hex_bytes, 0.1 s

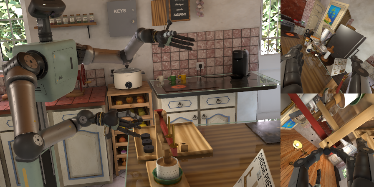R -41 432 1167, 99 9 -7, -4 85 53, 16, tips 0 -19 145, 23 82 144, 0 15 146, -23 83 143. L 195 110 1375, 70 7 -71, -62 -44 -65, 126, tips 0 76 145, 23 -74 147, 0 -74 147, -23 -74 147. Base. Camera 675, -2 26 97, 100 7 0

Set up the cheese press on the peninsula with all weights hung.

80B80C825800800800FD1800800800800800800800800800800800800800800800800800800000800800800800800800800800800800800800800800800
